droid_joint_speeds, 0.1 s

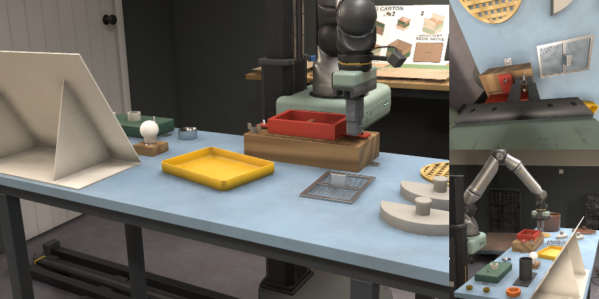R joints 75 27 13 112 -8 42 -54, 243 -426 89, 0 0 -100, -6 -100 0, 13. Torso joints 481. Base. Camera 646 -1536 385, -52 81 -28, 84 53 -4

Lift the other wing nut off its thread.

[-0.02, 0.13, -0.01, -0.02, -0.02, -0.07, -0.04, 1.00, 0.000, 0.000, 0.000, 0.00]
